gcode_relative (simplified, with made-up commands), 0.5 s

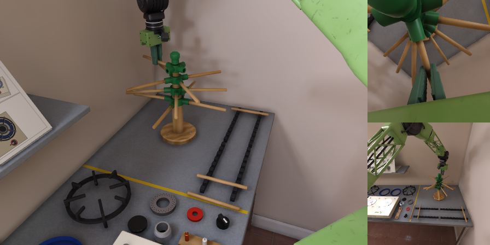R 1017 116 283, 0 0 -100, -34 94 0, 10. Base. Camera 24 465 688, 76 -35 -54, -43 -90 -3

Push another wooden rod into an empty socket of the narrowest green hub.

G91 G1 X-0.9 Y-0.1 Z1.8 A0.0 B0.0 C0.0 S20.5
